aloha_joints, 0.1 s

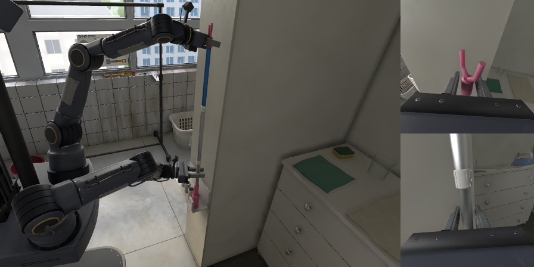R joints -25 101 19 58 29 -78 -46, 650 143 840, 99 -11 -9, -11 -99 0, 32. L joints -40 31 -10 45 -68 63 51, 646 153 1468, 88 38 -28, 39 -92 0, 34. Torso joints 540. Base. Camera 344 -795 1715, 24 80 -55, 97 -24 7
[-0.703, 0.540, -0.176, 0.785, -1.195, 1.106, 0.895, 0.31, -0.442, 1.764, 0.326, 1.008, 0.513, -1.368, -0.801, 0.29, 0.540, 0.000, 0.000, 0.000]

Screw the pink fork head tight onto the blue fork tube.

[-0.729, 0.622, -0.216, 0.675, -1.228, 1.222, 0.933, 0.14, -0.486, 1.830, 0.372, 0.862, 0.614, -1.438, -0.872, 0.13, 0.541, 0.000, 0.000, -0.001]
